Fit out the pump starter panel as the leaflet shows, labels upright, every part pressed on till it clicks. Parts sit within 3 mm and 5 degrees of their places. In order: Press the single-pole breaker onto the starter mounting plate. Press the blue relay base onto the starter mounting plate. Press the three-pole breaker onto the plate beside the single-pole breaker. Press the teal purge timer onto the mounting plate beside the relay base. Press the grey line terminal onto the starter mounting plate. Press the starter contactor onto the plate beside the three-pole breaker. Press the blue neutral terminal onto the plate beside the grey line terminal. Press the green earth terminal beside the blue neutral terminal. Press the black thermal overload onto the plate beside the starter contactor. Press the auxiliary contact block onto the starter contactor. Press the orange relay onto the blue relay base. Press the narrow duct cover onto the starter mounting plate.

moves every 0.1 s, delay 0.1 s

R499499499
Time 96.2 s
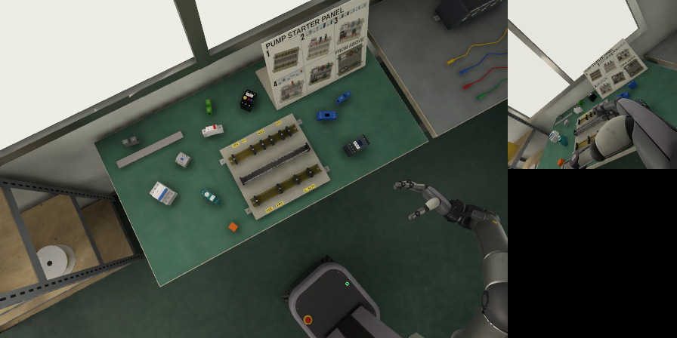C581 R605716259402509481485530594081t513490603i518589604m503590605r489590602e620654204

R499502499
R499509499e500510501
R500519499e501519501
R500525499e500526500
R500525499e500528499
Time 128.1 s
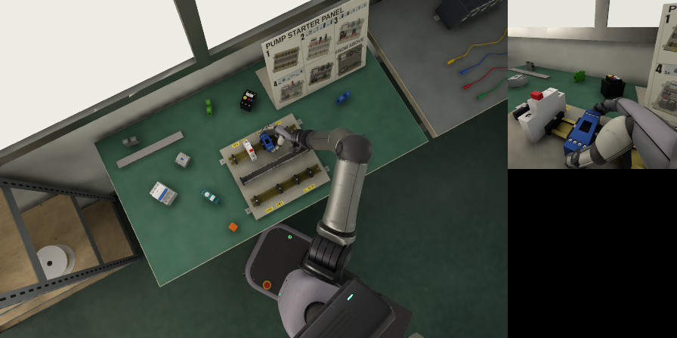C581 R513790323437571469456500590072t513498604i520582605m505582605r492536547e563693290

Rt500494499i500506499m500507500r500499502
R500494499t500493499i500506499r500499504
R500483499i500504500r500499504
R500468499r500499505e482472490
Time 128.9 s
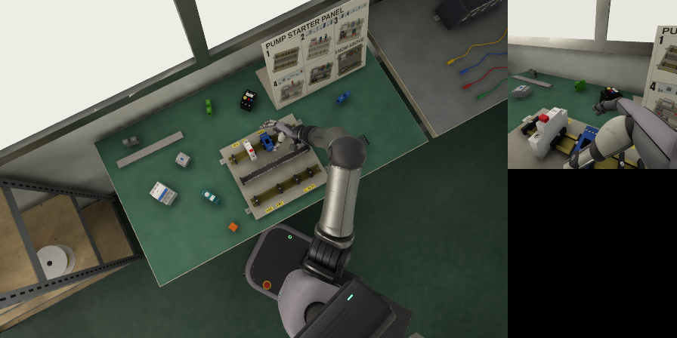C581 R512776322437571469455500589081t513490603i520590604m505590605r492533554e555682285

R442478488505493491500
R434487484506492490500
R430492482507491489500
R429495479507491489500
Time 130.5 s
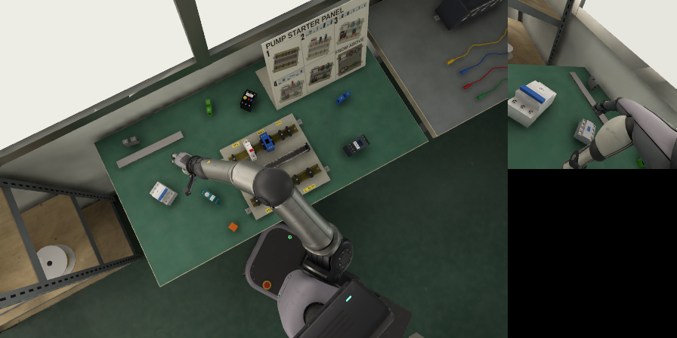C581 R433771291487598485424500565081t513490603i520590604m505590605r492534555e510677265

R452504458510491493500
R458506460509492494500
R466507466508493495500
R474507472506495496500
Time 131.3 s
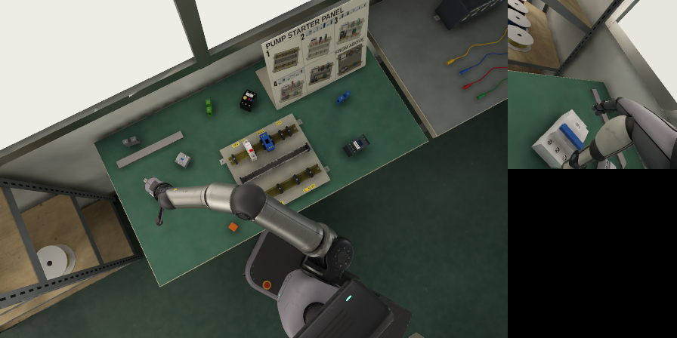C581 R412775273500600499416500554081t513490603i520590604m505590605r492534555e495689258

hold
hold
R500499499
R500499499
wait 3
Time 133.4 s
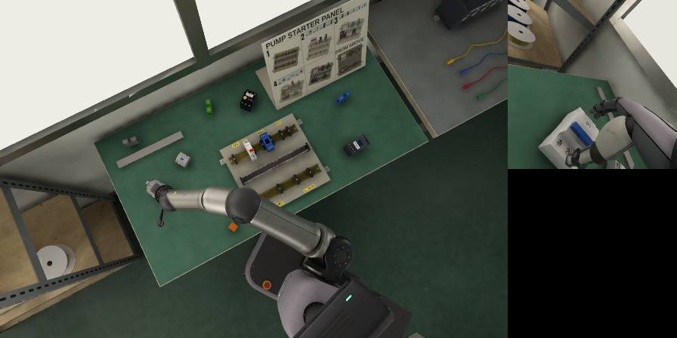C581 R412782273500600500416500555067t513500605i520579605m505580605r492534555e492692256

R501502498500500500500
hold
hold
hold
Rt500503500i500497500m500496500
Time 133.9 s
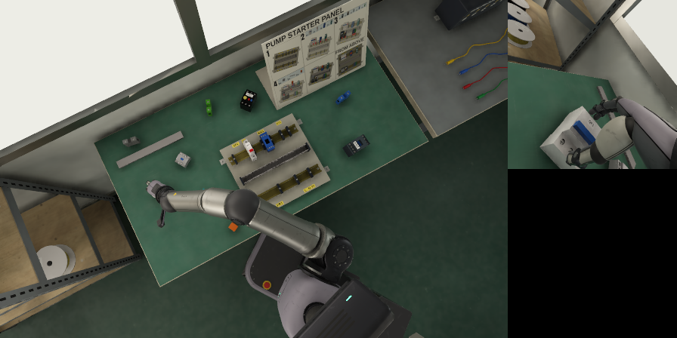C581 R412783272500600500416500555065t513500605i520578605m505578605r492534555e491693255

Rt500504500i500496500m500495500
Rt500504500i500496500m500495500
Rt500504500i500496500m500495500
Rt500504500i500496500m500495500
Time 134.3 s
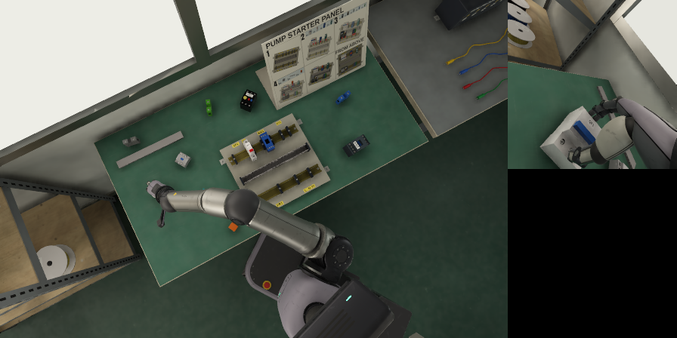C581 R412783272500600500416500555057t513504605i520574605m505573605r492534555e491693255

Rt500504500i500496500m500495500
Rt500504500i500496500m500495500
Rt500504500i500495500m500495500
Rt500504500i500495500m500499500
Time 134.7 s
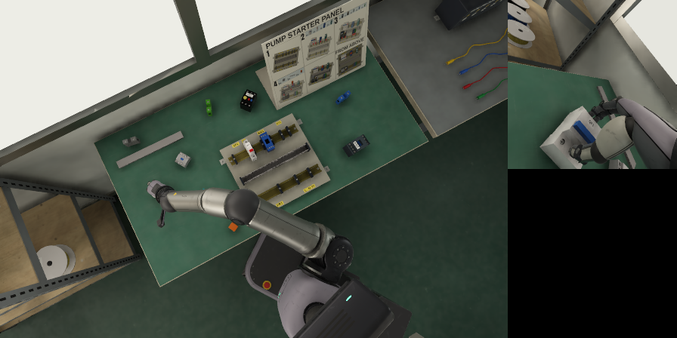C581 R412783272500600500416500555047t513509605i520569605m505568606r492534555e491693255

Rt500504500i500495500
R501499499t500504500i500501500
Rt500502500i500498500m500497500
Rt501510498i500494499m500493498r500500499
Rt501518496i499489498m500490497r500500497
R501497499t501521496i499488498m500489497
R503487500499500501500t501522495i499487498m500488497r500500498
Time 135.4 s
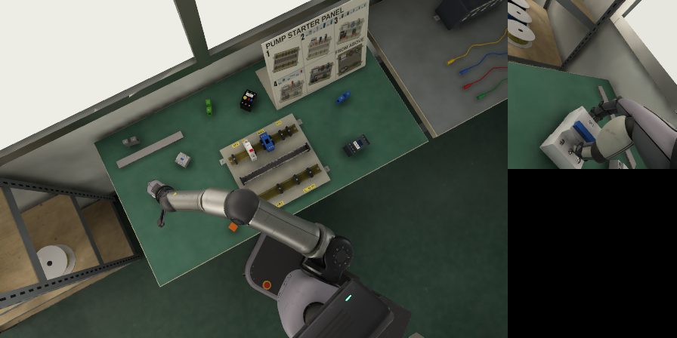C581 R412783273500600500416500555040t513513604i520566605m505566605r492534553e491693255

R507477502498501502500r500500498e513483509
R519467509494504505500i499488498r500500498
R533463516491507507500r500500498
R546467522489509509500
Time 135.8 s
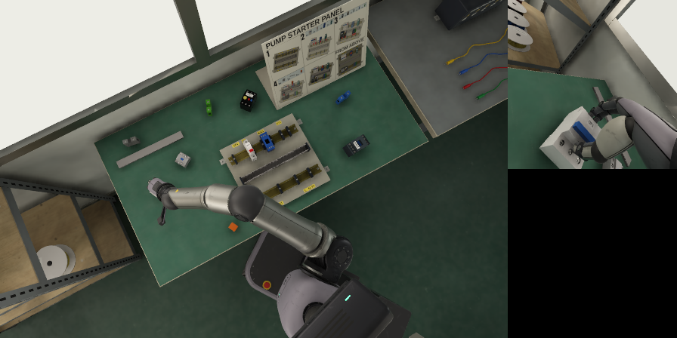C581 R415777274497600497417500557039t512513604i520565605m506565605r492534551e494689257

R552473525488510509500t502522495r500500498e534458504
R557481526489511508500e543468519
R560486527490511507500e557481541
R562490527492512506500r500501499e568492552
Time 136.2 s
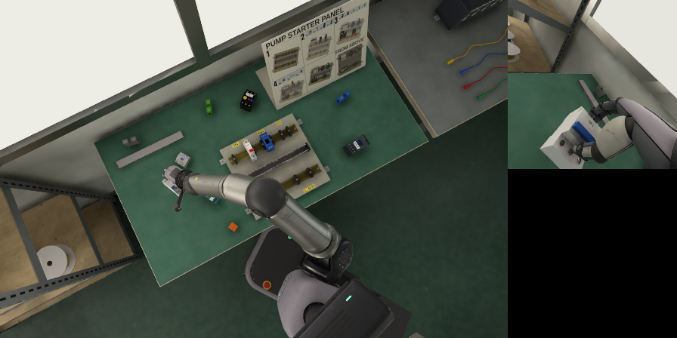C581 R430769282487598486424499565039t512513604i520565605m506565605r492534549e505676259

R564492528495512504500e570497547
R565493527498513502500e566498534
R565495527501513499500t503522495r500501499e558495521
R565497527503513496500e548492509
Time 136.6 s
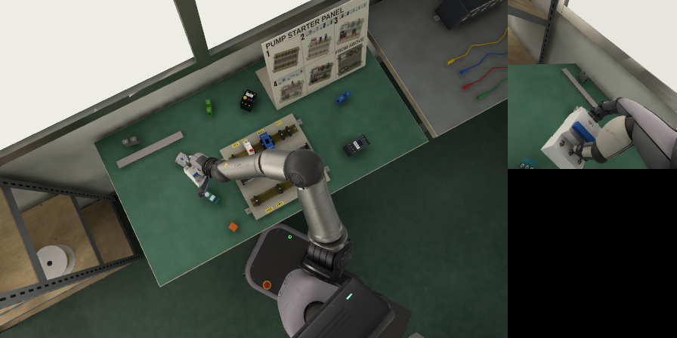C581 R450766292480596483434500575039t512513604i520565605m506565605r492535548e527674275

R564500528506513492500e534487498
R561502527507512489500e521484490
R556504525508511487500e510484486
R549505523508510487500e501486486
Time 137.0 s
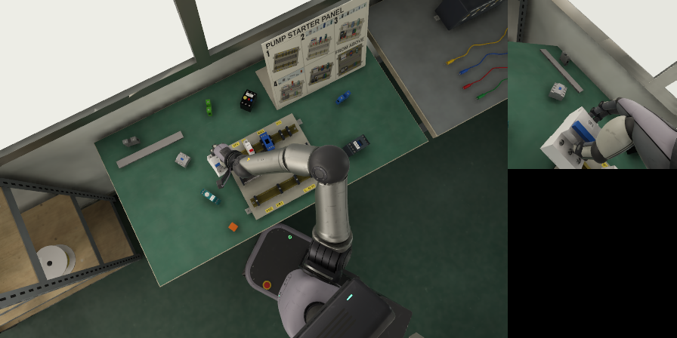C581 R470767301485598490445500583039t513513604i520565605m506565605r492536547e541671277

R541506519508509487500
R531507515507507489500
R519508509
R510507504
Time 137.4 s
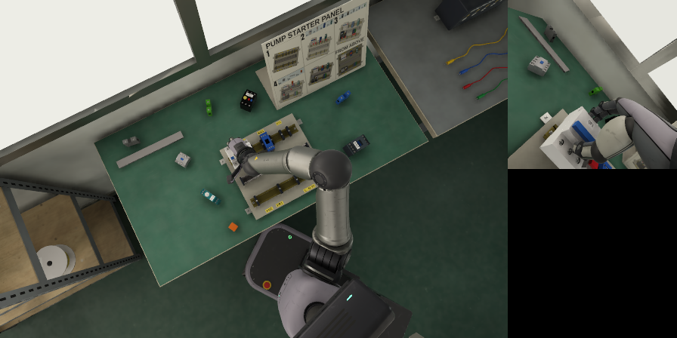C581 R483770307498600499453500588039t513513604i520565605m506565605r492536547e541667273

R505506501501501498500
hold
R501501499
R500500499
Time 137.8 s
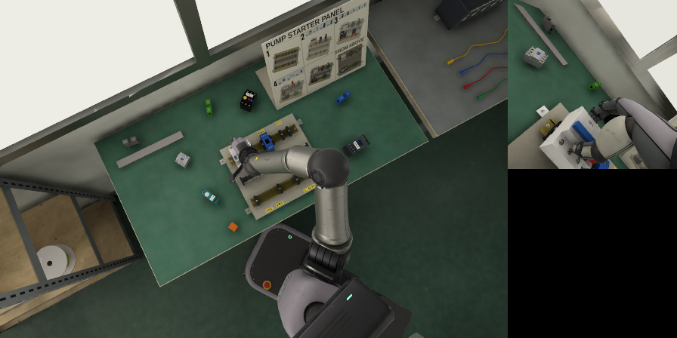C581 R485772308500600500454500589039t513513604i520565605m506565605r492536547e540668274

hold
hold
hold
R503500500
R505501502500499500500
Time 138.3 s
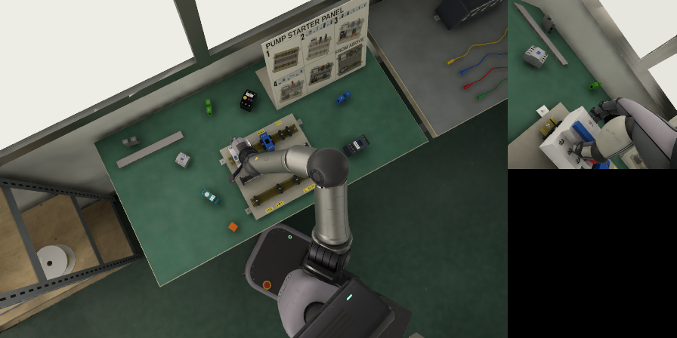C581 R485772308500600500454500589039t514513604i520565605m506565605r492536547e540669275

R506502503
R505503502
R502507501
R501511499
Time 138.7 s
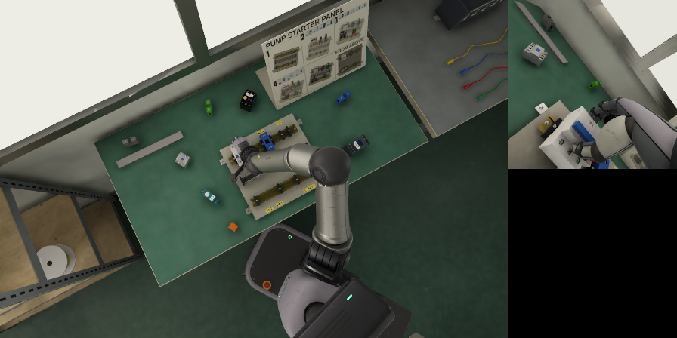C581 R487773309500600500453500588039t514513604i520565605m506565605r492536547e542670276

R500513499
R500512499
R500508499t500522495m499490498
hold
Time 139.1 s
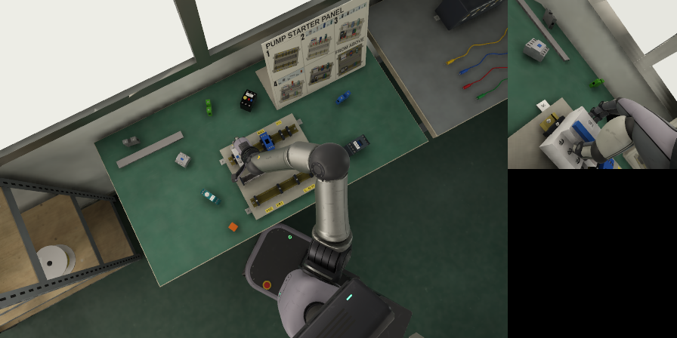C581 R487777310500600500453500588039t514513604i520565605m506565605r492536547e542673279

hold
hold
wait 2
R501501499t503532490i499483496m500484495
R500503499t503537487i498481495m499482494
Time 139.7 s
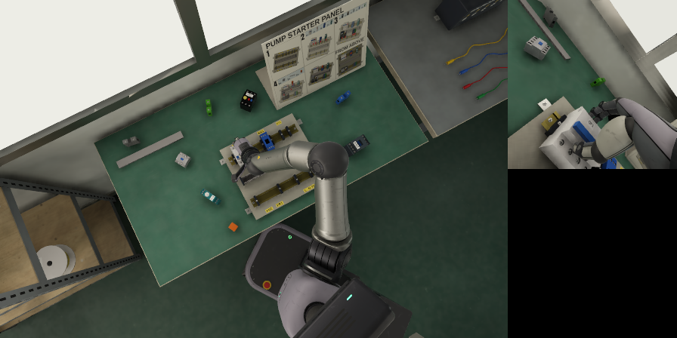C581 R487779310500600500453500588040t513513604i520565605m505565605r492536547e542674280

R500505499t504539486i498479495m499480494
R500507499
R501510499
R501512499
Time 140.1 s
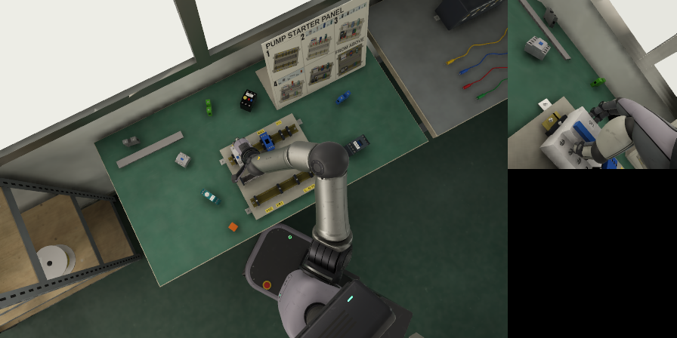C581 R487779309500600500453500588039t513513604i520564605m505565605r492536547e542675281

R501513499499500499500
R501514500
hold
hold
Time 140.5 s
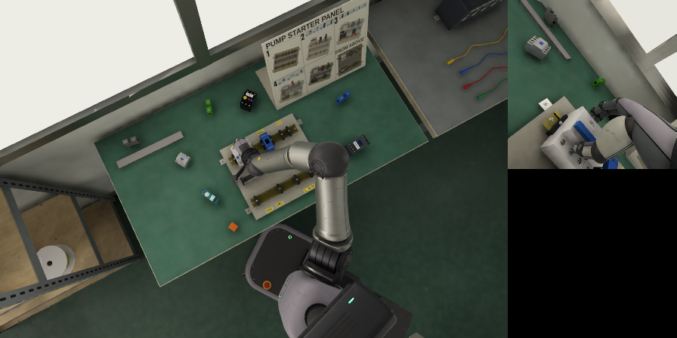C581 R487780309500600501453499588038t513514604i520565605m505565605r492536547e542676281

R501508500
R501502500
R501497500
R501494499
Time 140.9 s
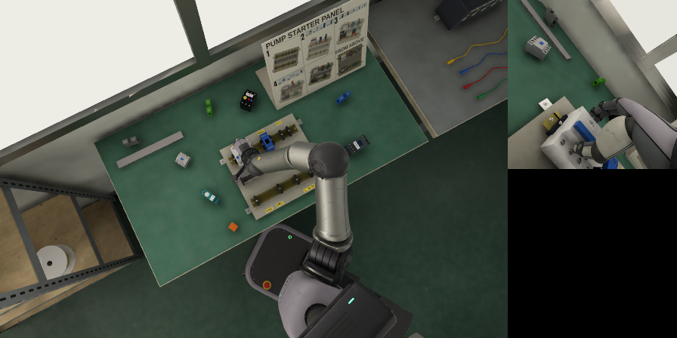C581 R487779309500600500453500588038t513514604i520565605m505565605r492536547e542676281

R501494499
hold
hold
hold
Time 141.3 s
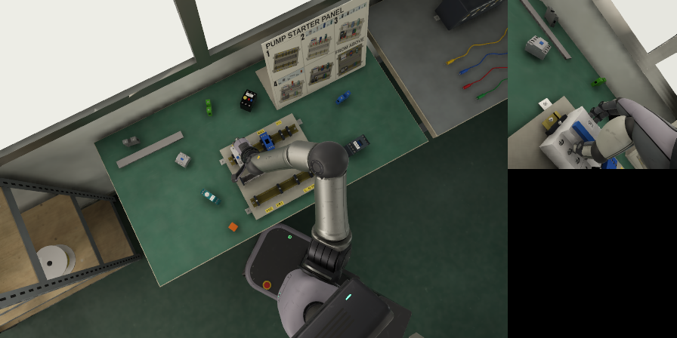C581 R487779310501600500453501588039t513513605i520564605m505565606r492536547e542674280

R500498499t502531491i498484497m500485495
R500500499t500511499i499495500m500495499
Rt500499500i500501500m500501500
Rt500498500i500502500m500502500
Rt500498500i500503500m500503500
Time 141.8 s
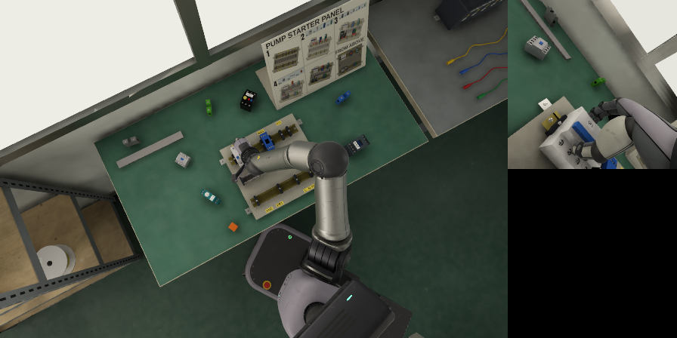C581 R487779310500600500453500588042t513511605i520566606m505566606r492536547e542675280

R501498498t500497500i500504500m500504500
R500488497500498501500t500489499i500511500m500510500r500499504e501490492
R497478495499494502500t500492499i500507499m500507499r500498505e505482486
R492473488497483504500t500496499r500498505
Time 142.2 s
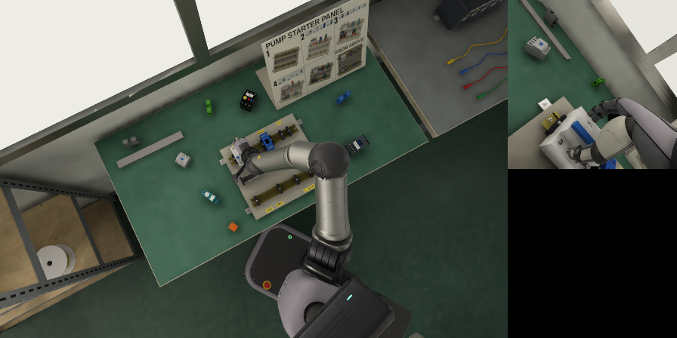C581 R487778309500600500452500588057t513504605i520574606m505573606r492535549e542674280

R487474481495473506500r500499504
R483480476493464508500t500501500r500500503
R481486473491460508500
R480491472490458508500
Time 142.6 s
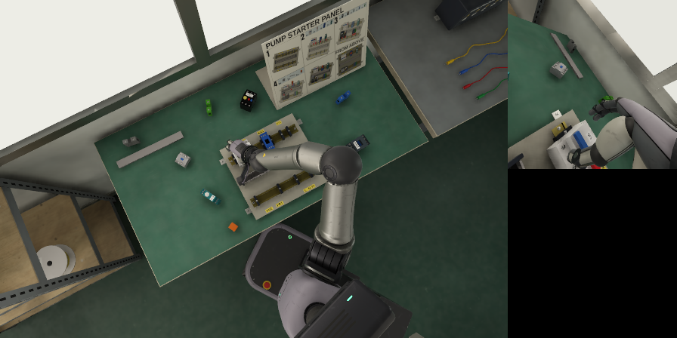C581 R482770304495600493429501570060t513503604i520575605m505575605r492534554e547669276

R479494472489458507500r500500501
R478496472489458506500e478504502
R478498472488458504500e463505500
R477499472488457503500e454508499
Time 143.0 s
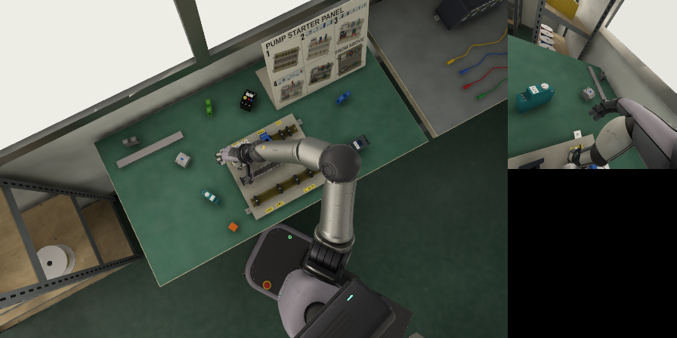C581 R476768295494598479405501531060t513503604i520575605m505575605r492534555e547671277

R476501472487457502500e450515500
R476502471487457500500e444520498
R477504471486458498500e442525496
R477505470487458496500e438530491
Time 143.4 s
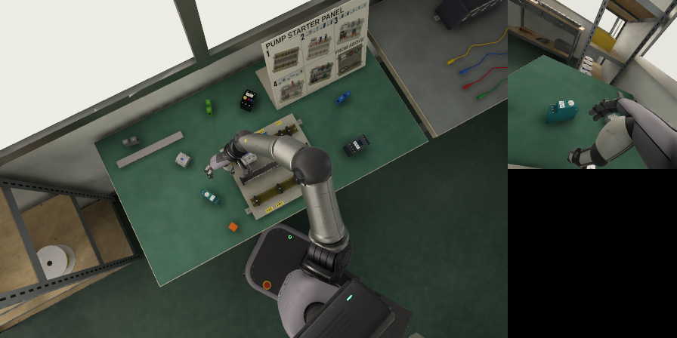C581 R469769286506594466401501485060t513503604i520575605m505575605r492534556e532674277

R476506470487458495500e436536486
R477507470489459494500e438540482
R478508471490462494500e443544481
R481509473491466494500e452543478
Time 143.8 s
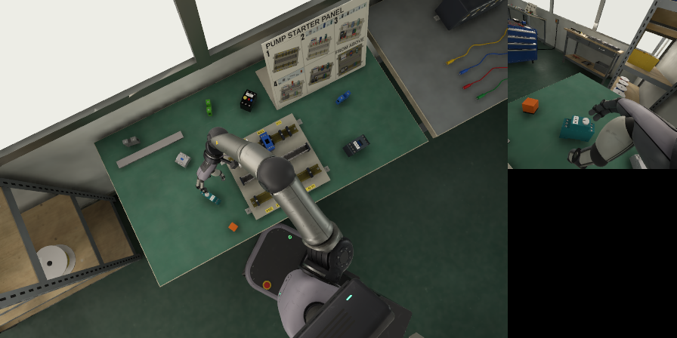C581 R462771277528588462418501443060t513503604i520575605m505575605r492534556e512684273

R484509477493472494500e461542482
R489509482495479495500e474534487
R493508487497486497500
R496506492498491498500
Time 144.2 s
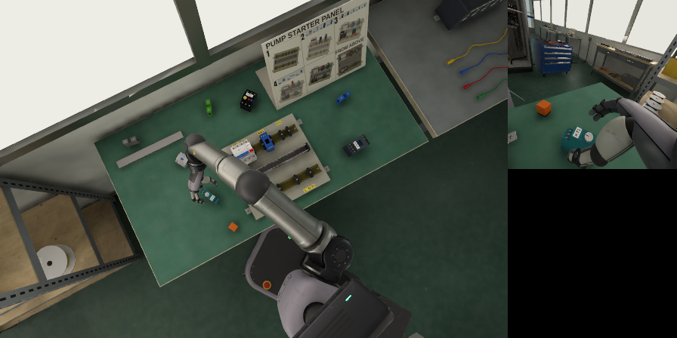C581 R457774271545583466439500421060t513503604i520575605m505575605r492534556e498697267

R498504495
hold
R500501498500499500500
R500499498
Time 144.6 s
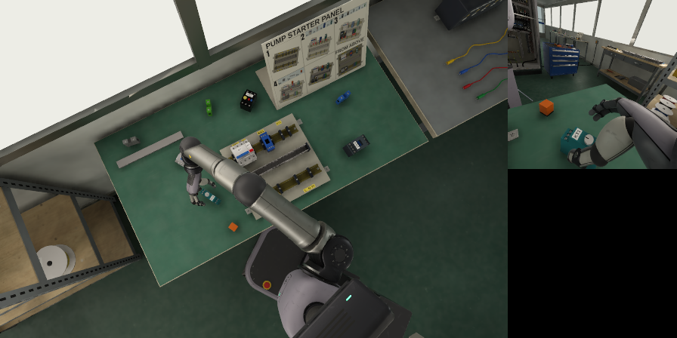C581 R456775270548582468444500417060t513503604i520575605m505575605r492534556e496701266

hold
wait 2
R500509499t500506500i500494500m500496500
R500519499t500507500m500495500
R501524499500501500500t500507500i500493500m500495500
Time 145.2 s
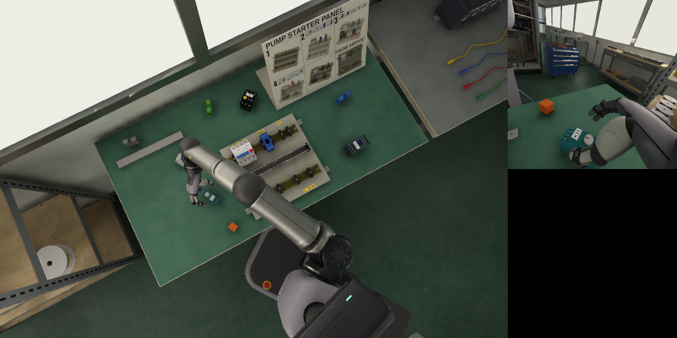C581 R456776270548582468444500417054t513506604i520572605m505573605r492534556e496702266

R501522499m500495500e494517497
R501514498t500509500i500495500r500500499
Rt500501500i500499500r499500500
R500502498t500508499i500496500m500496499r500500499
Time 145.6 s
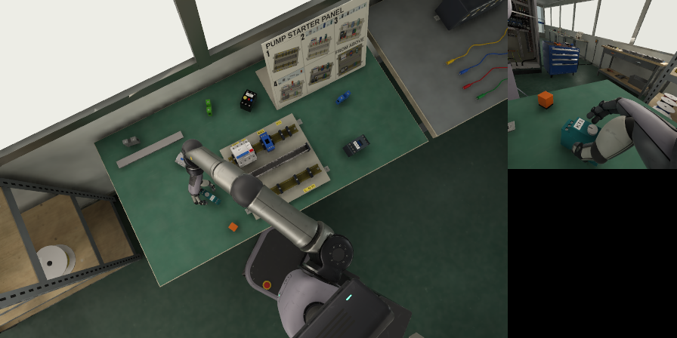C581 R457783270547582467443500417040t513514604i520566605m505568605r492534555e494707266

Rt500497500i500501500m500499500r500500501
hold
Rm500502501
Rt500504500i500496500m500496500
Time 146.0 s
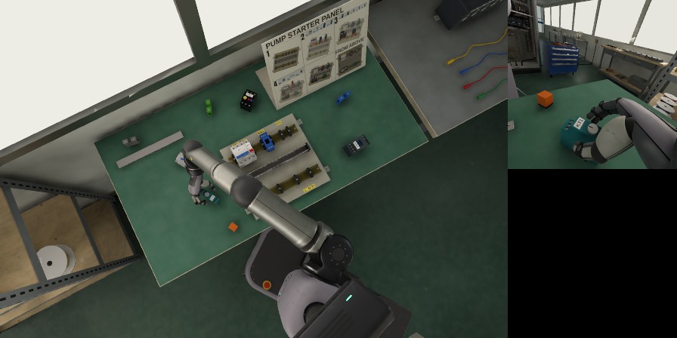C581 R456783269547582467443500418041t513512604i520566605m505566605r492534556e494708265

Rm500495500
R501499499i500496500m500495500
Rt500504500i500496500m500495500
Rm500495500
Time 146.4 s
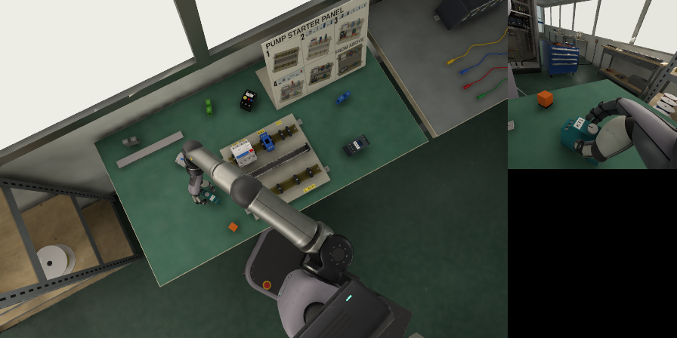C581 R456783269547582467443500418032t513517604i520562605m505562605r492534556e494708265

Rt500503500i500496500m500495500
Rt500503500i500497500m500495500
Rt500503500i500497500m500495500
Rt500503500i500497500m500495500
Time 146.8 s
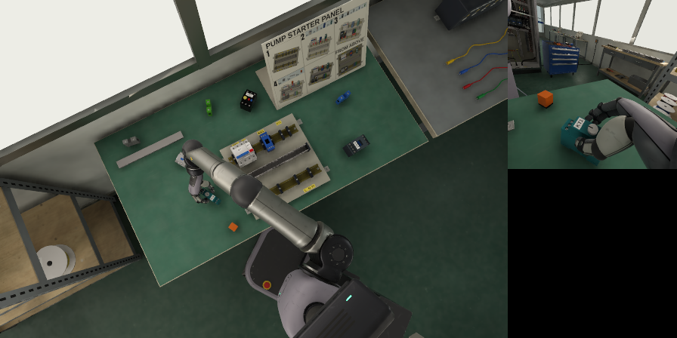C581 R457783270547582467443500418023t513520604i520557605m505555605r492534556e494708265

Rt499503500i500497500m500499500
Rt499499500i500497500
Ri500497500m500501499
Ri500496500
Ri500496500
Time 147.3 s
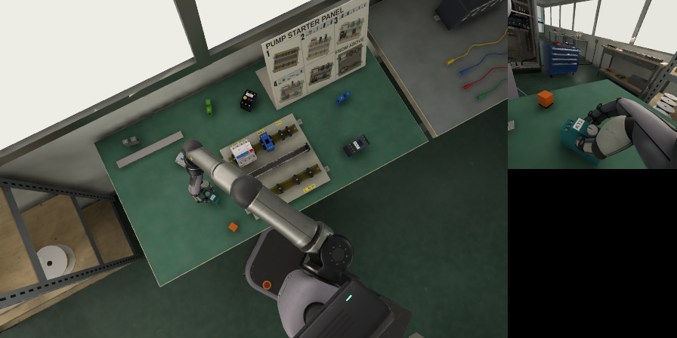C581 R456783270547582467443500418021t513520604i520554605m505554605r492534556e494708265

Rt501508498i499498499m500496499r500500499
Rt501517496i499496498m500492498r500500497
R500498499t502523493i499492497m499490496
R500488499t502520494i499491497r500500497
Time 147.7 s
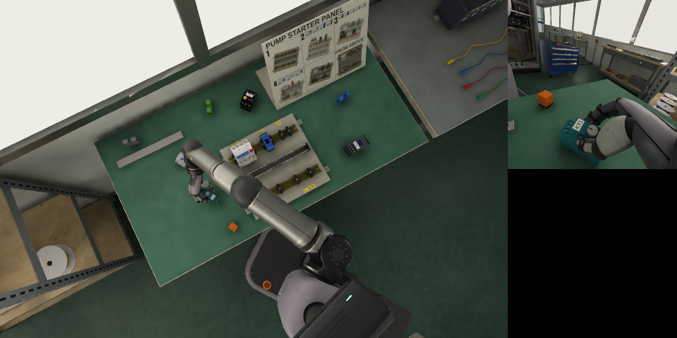C581 R457783270547582467443500418018t513522604i520553605m505553605r492534555e494708265

R501475500500501500500i498490497m499490496
R505460505500508500500r500500498
R510451512500517500500m500490496r500500498
R517452521500527500500
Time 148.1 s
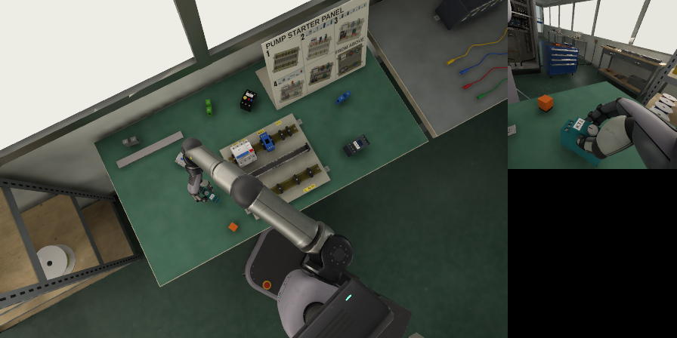C581 R457778270547582467442500419017t513523604i519553605m504553605r492534552e495703265

R522458528500535500500t502520494r500500498e538449514
R525467532500540500500
R527474532500542500500
R528479531500543500500r500501498
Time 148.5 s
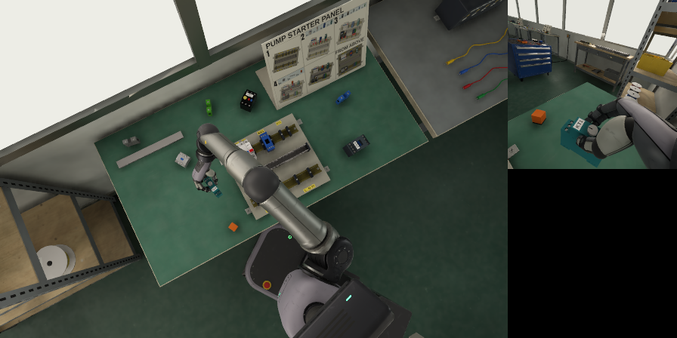C581 R462764278533582453418500443017t513523604i519553605m505553605r492534549e505687269

R529483530500543500500
R529486529500543500500
R530488529500542500500e540472500
R530489529500542500500t501519494r500501499e540474498
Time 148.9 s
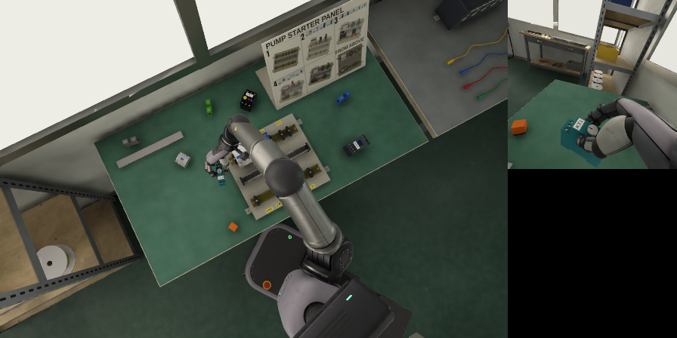C581 R470758288508582443401500486017t513523604i519553605m505553605r492535548e517675270

R531491528500543500500
R532492526500543500500
R532493525500543499500
R532494523500543499500
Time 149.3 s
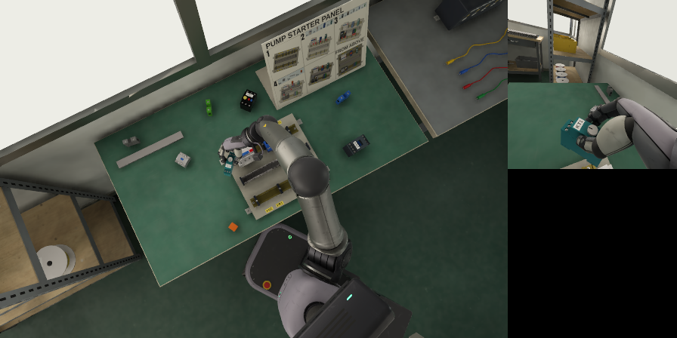C581 R479755297481582446406500533017t512523604i519553605m505553605r492536547e530667269

R532496523500543499500e514482483
R533497522500543500500e495485478
R533497521500543500500e477489474
R533497521501543500500e475492474
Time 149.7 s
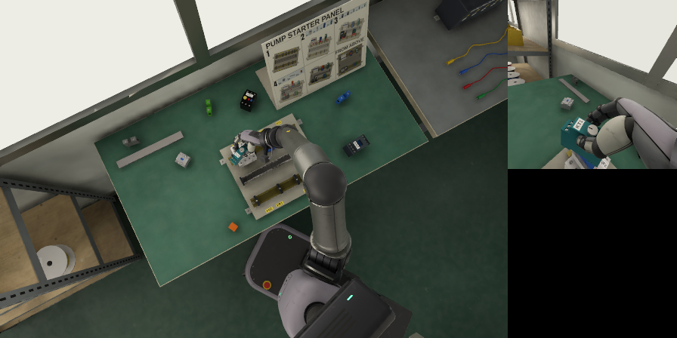C581 R488754305458582460431500572017t512523604i519553605m505553605r492536547e535661264

R532497521501543500500e480494477
R533498520501543500500e482496480
R534500519500543500500e479498481
R534501518500543500500
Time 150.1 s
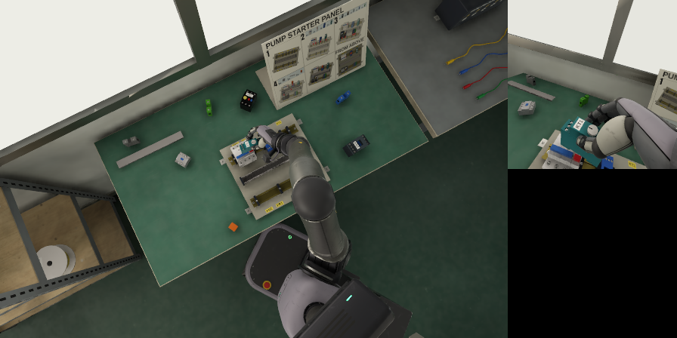C581 R498754313445582484472500596017t512523604i519553605m505553605r492536547e528658256

R533501517500543499500
R533502517501543499500
R533503516501543500500
R533504516501543500500
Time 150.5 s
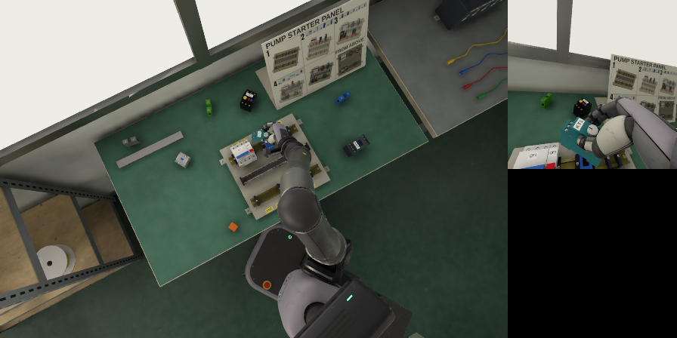C581 R509754320444582510518500598017t512523604i519553605m505553605r492536547e520659251

R533505515501543500500
R534508515500544500500
R533511514500543500500t500519494r500501500
R530517513500540500500
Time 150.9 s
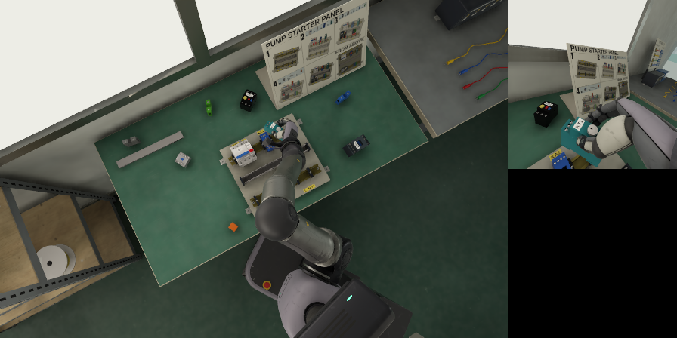C581 R520756326455582535561500579017t512523604i519553605m505553605r492536547e508665246

R526524511501534500500
R517531507501524500500
R509534503
R504529500
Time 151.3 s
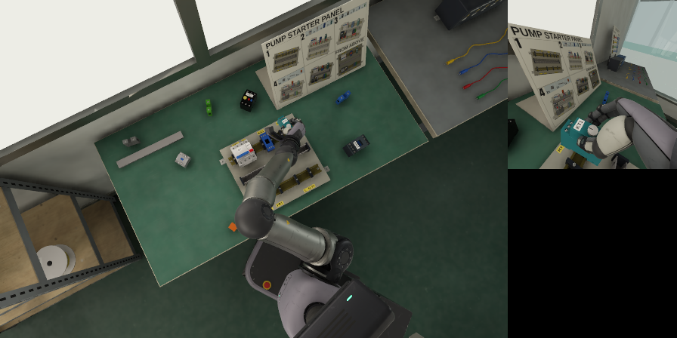C581 R529763331471582550587500550017t511523604i519552605m505553605r492537547e497678248

R501521499
R501513498
R500508499
R500505499
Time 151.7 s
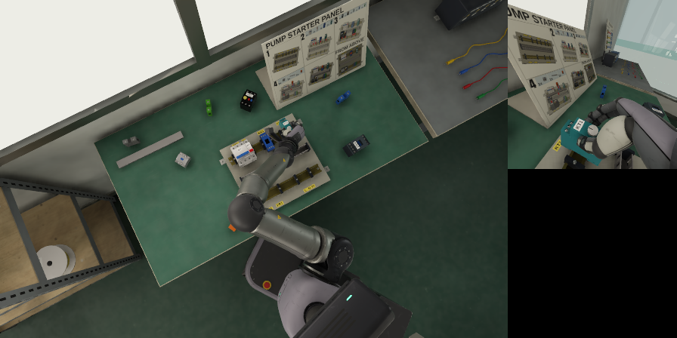C581 R530771331474582551589500546017t511523604i519552605m505553605r492537547e493685251

hold
hold
hold
hold
